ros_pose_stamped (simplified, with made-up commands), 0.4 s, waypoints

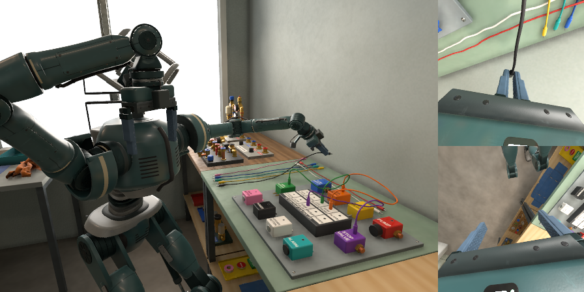R 299 -190 367, 0 0 -100, 0 100 0, 110. L 480 673 138, 50 49 -71, -36 87 35, 10. Base. Camera 750 -601 519, -54 80 -27, 83 55 -3
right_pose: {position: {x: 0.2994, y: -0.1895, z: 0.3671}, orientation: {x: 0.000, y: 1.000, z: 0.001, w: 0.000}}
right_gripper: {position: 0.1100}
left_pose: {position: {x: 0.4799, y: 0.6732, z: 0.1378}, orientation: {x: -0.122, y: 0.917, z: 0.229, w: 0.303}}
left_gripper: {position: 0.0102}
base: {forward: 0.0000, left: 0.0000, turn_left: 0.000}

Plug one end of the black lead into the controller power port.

right_pose: {position: {x: 0.2993, y: -0.1888, z: 0.3667}, orientation: {x: 0.000, y: 1.000, z: 0.001, w: 0.000}}
left_pose: {position: {x: 0.5071, y: 0.5593, z: 0.1678}, orientation: {x: 0.224, y: 0.900, z: 0.294, w: 0.230}}
left_gripper: {position: 0.0000}
base: {forward: -0.0002, left: 0.0000, turn_left: 0.000}
